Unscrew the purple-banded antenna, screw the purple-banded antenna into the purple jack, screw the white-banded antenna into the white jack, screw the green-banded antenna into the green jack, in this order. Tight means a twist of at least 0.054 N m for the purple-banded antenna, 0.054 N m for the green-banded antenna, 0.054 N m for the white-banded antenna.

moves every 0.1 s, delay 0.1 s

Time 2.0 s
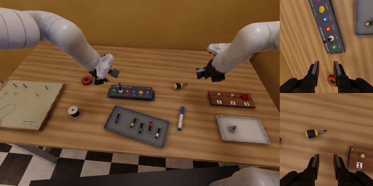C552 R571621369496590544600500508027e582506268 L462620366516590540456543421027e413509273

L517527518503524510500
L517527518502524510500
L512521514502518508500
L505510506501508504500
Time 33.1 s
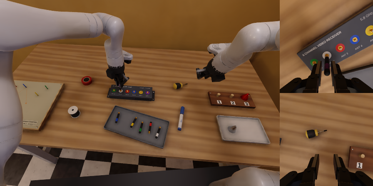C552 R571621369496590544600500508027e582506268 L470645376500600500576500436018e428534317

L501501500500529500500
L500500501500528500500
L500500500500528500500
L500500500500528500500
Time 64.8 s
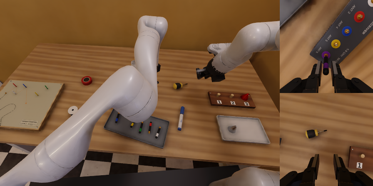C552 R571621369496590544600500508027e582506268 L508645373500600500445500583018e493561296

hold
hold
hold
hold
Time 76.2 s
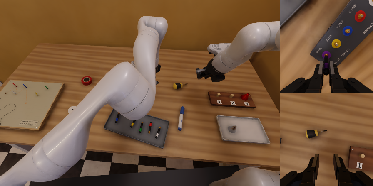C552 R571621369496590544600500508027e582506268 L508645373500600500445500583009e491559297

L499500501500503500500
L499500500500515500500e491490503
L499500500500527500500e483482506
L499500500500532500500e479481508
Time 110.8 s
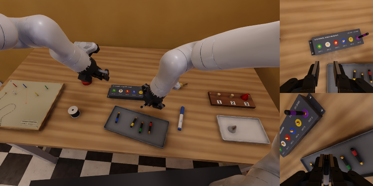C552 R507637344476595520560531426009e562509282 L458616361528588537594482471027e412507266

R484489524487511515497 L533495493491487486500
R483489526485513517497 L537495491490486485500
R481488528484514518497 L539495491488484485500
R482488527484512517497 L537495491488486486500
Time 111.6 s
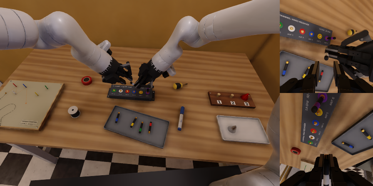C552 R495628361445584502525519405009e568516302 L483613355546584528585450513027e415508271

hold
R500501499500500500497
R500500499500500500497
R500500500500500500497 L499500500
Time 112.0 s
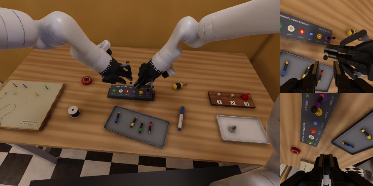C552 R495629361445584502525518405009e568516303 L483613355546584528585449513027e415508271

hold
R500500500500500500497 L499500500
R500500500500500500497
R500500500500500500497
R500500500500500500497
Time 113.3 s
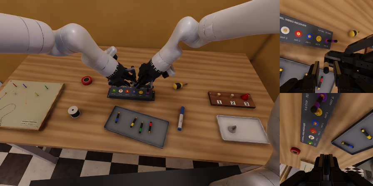C552 R495629361445584502525518405009e568516303 L488622359546584528585449513027e417511280

R500500500500500500497 L500500500
R500500500500500500497 L499500500501500499479
R500500500500500500497
R500500500500500500497 L500500500500500500500
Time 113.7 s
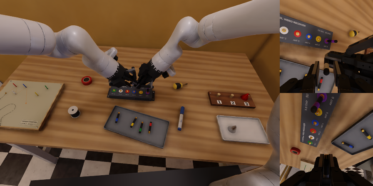C552 R495629361445584502525518405009e568516303 L488623359547584528585448512027e417511281

R500500500500500500497
R500500500500500500497 L500500500
R500500500500500500497
hold
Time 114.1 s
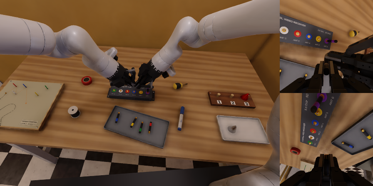C552 R495629361445584502525518405009e568516303 L488623359547584528585449512009e417511281

R500500500500500500497
R500500500500500500497
hold
hold
R500500500500500500518
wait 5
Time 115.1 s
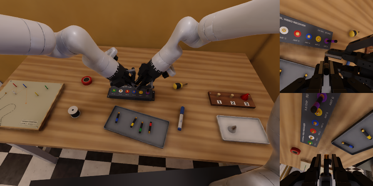C552 R495629361445584502525518405026e568516303 L488623359547584528585449512009e417511281

R503498500501499500500
R515488501503496499500
R525480502507493498500 L499500501499498500500
R524485503512489496500 L496501504493491500500e512500500
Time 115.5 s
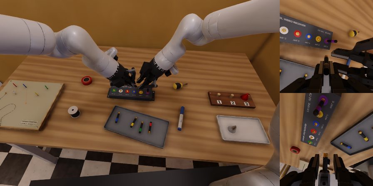C552 R499625362446584503529522407027e569515301 L488623359547584528585449513009e417511281

R518496501515484494500 L493502507488484500500e522501500
R516500502517482493500 L492503508487480500500e527502500
R516499503517481492500 L492503508486478500500e529503500
R516499502517480491500 L492503509486477501500e531505502
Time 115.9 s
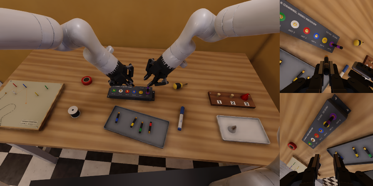C552 R508623363452587511553538424027e573512294 L485624362541588524577453542009e425512281

R517498502517480490500 L491503510487477502500e533507503
R517498502516480490500 L492504508488478502500e534508503
R516499502515481490500 L492503508489478502500e532510504
R515500502514482490500 L492503508489479502500e527510507
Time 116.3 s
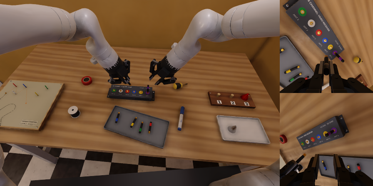C552 R515622364460590520578544456027e575510288 L481625366531593519557465575009e438514281

R514498501514482490500 L492503508490479502500
R515498502513482489500 L492503508490478503500
R516499502513481488500 L493504507491478503500
R515499502513481487500 L492503508491478503500
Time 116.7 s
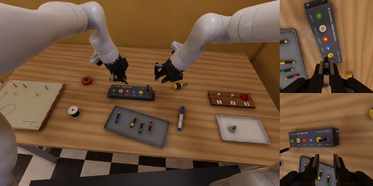C552 R522622365468590528593536490027e576508282 L477626369523596514528480594009e448519285

R515499502512481487500 L491503508492477503500
R515499502512481487500 L491503509492477504500
R516499502512481486500 L492504509493477504500
R516498502511481485500 L492504508493476504500
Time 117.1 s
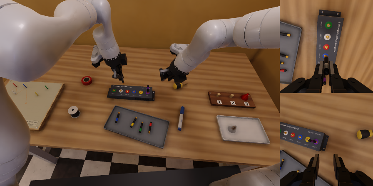C552 R529622366476590537596515524027e577507277 L474627373513599508494492600009e455524290

R512498501508486489500 L492506507494475504500
L494511507495474504500
R501500500501499499500 L496518505495474504500
R500500500 L497523502496474503500
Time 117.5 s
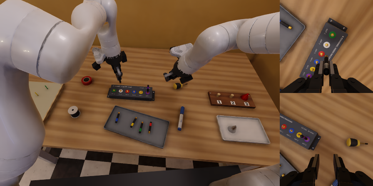C552 R533621366481589542591500540027e578506274 L470631376505600503456499590009e462531296

L499526500497473502500
L500527500498473503500
L500521500499481502500
L500510500500492501500
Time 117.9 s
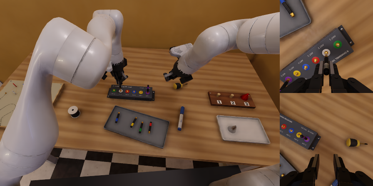C552 R533621366481589542591500541027e578506274 L470642376500600500424500565009e470539301

L499500501
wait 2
L500500500
L500501499
L500502499
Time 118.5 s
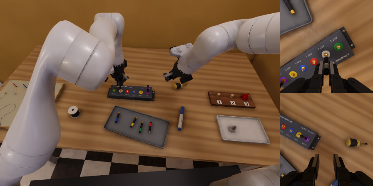C552 R533621366481589542591500541027e578506274 L470643376500600500422500562009e471541301

L501502499
L501502499
L500503500
L500502500
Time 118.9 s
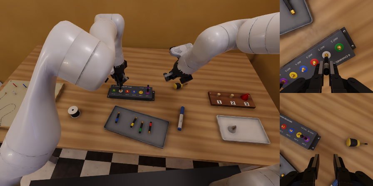C552 R533621366481589542591500541027e578506274 L470644376500600500422500562009e471541301

L500502500
hold
hold
L500502500500517500500e486492503
L500502500500534500500e470484507
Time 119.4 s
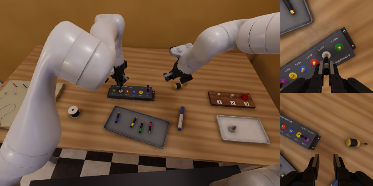C552 R533621366481589542591500541027e578506274 L470644376500600500422500562009e471541301

L500502500500537499500e465483509
L500502500500533499500e468487509
L500502500500530499500e474491508
L500502499500529499500
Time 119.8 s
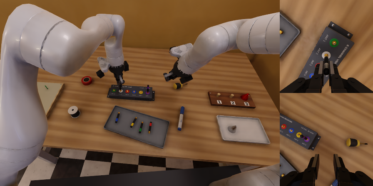C552 R533621366481589542591500541027e578506274 L470644376499600500463500593009e458534304

L500502499500528499500
L500502499500528500500
L500502499499529500500
L500502499499529500500
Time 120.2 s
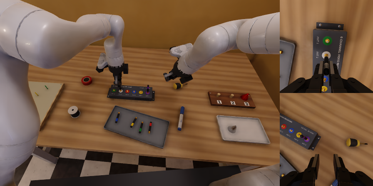C552 R533621366481589542591500541027e578506274 L470644376500600501512500599009e451533306

L500502499500528500500
L500502499500528500500
L500502499499529500500
L500502499499528500500
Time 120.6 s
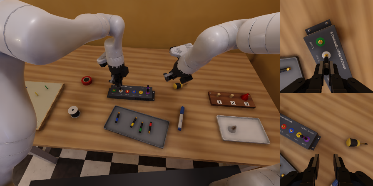C552 R533621366481589542591500541027e578506274 L470644376499600501549500587009e449532307

L500502499500528499500
L500502499500528499500
L500502499500528500500
L500502499499529500500
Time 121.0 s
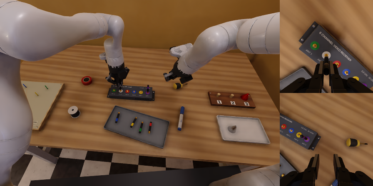C552 R533621366481589542591500541027e578506274 L470644376500600501582500558009e444532309

L500502499499529500500
L500502498500528500500
L500502498500528500500
L500502499499528500500
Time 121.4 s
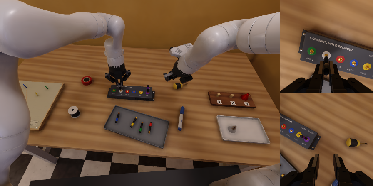C552 R533621366481589542591500541027e578506274 L470644376500600501599500517009e441532310

L500502499499528500500
L499502498499529500500
L499502498499529500500
L499502499499528500500
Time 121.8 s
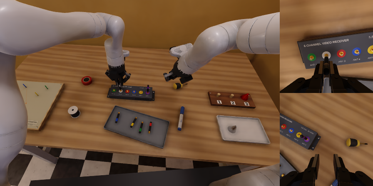C552 R533621366481589542591500541027e578506274 L470644376500600501596500472009e437532312

L499502499499528500500
L499502499499528500500
L499502499499528500500
L499501499500528500500
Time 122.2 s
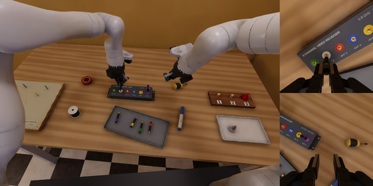C552 R533621366481589542591500541027e578506274 L470644376500600500571500430009e433533314

L499501499500528500500
L499501499499528500500
L499501499499528500500
L499502499500528500500
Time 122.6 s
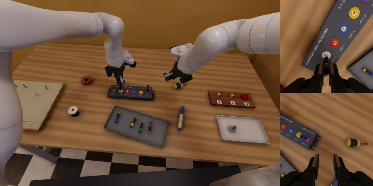C552 R533621366481589542591500541027e578506274 L470644376500600500539500408009e430533316

L499502499499528500500
L499502499499528500500
L499502499500528500500
L499502499499528501500
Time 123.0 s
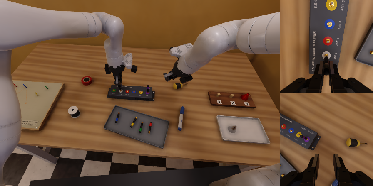C552 R533621366481589542591500541027e578506274 L470644376501600500496500400009e426534318

L499502500499528501500
L499502500500528500500
L499502500500528500500
L499502500499528500500
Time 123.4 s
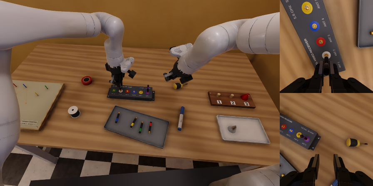C552 R533621366481589542591500541027e578506274 L470644376500600500453501412009e423536320

L499501500499528500500
L499501500500528500500
L499501500500528500500
L499502500499528500500e487511510
